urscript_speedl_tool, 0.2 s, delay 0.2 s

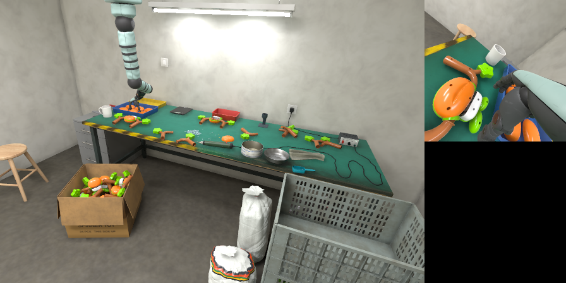R -661 691 2011, 3 100 6, -90 0 44, 93, tips 15 -7 124, 25 101 126, 5 101 125, -11 40 66, -27 38 59. Base. Camera 1544, 2 44 90, 100 -5 0

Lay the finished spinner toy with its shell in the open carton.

speedl(in_tool([0.054, 0.023, 0.111, -0.05, -0.01, -0.09]), a=5)
rq_move(9)
set_thumb([0.000, 0.000, 0.000])
set_index([0.000, 0.000, 0.000])
set_middle([0.000, 0.000, 0.000])
set_ring([0.000, 0.000, 0.000])
set_little([0.000, 0.000, 0.000])
set_base([0.000, 0.000, 0.00])
